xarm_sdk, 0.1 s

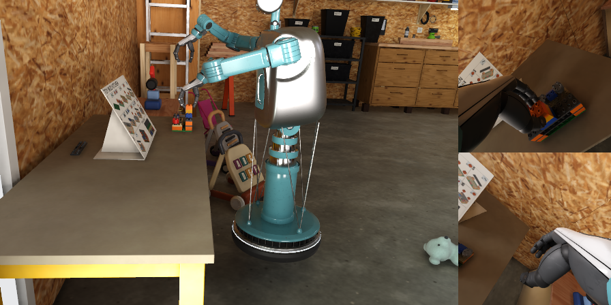R 500 -328 1037, 0 0 -100, 100 -9 0, 46, tips 15 16 124, 21 78 125, 4 77 125. L 473 -111 836, 0 0 -100, -100 -3 0, 31, tips 13 -24 124, 20 -70 125, 4 -71 125. Base. Camera 498 1832 1223, -12 -94 -31, -99 11 5
right.set_servo_cartesian([499.5, -327.6, 1037.1, 180.0, -0.1, 85.1])
right.set_gripper_position(409)
right.move_thumb(14.9, 16.2, 124.4)
right.move_index(21.4, 77.5, 125.3)
right.move_middle(4.0, 77.2, 125.2)
left.set_servo_cartesian([472.8, -111.3, 836.1, -179.7, 0.2, -88.4])
left.set_gripper_position(276)
left.move_thumb(13.0, -24.3, 123.8)
left.move_index(20.5, -70.1, 125.3)
left.move_middle(3.7, -70.9, 125.0)
base.move(0.0, 0.0, 0.0)

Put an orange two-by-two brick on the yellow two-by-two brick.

right.set_servo_cartesian([499.6, -327.6, 1036.9, 179.9, 0.0, 85.1])
right.set_gripper_position(406)
right.move_thumb(14.8, 16.2, 124.7)
right.move_index(21.0, 76.9, 126.0)
right.move_middle(3.9, 77.1, 125.1)
left.set_servo_cartesian([472.9, -111.4, 835.9, -179.7, 0.2, -88.4])
left.set_gripper_position(368)
left.move_thumb(14.0, -18.8, 123.9)
left.move_index(20.5, -76.1, 125.3)
left.move_middle(3.7, -75.3, 125.0)
